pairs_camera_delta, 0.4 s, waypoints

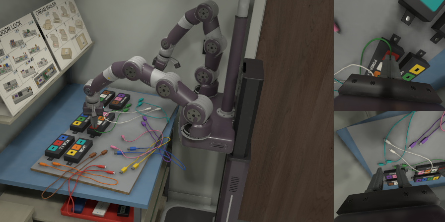R -57 -174 1995, -30 79 54, -27 48 -84, 36. L -364 67 1844, -6 78 62, -100 -3 -6, 3. Base. Camera 1074, 6 -86 -51

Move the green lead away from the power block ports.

R: position x=+0 y=+0 z=+0 | L: position x=+4 y=-16 z=-38 rotation rx=-0.3 ry=-2.0 rz=+3.3 grip=+1 | base forward=+0 left=+0 turn_left=+0.0
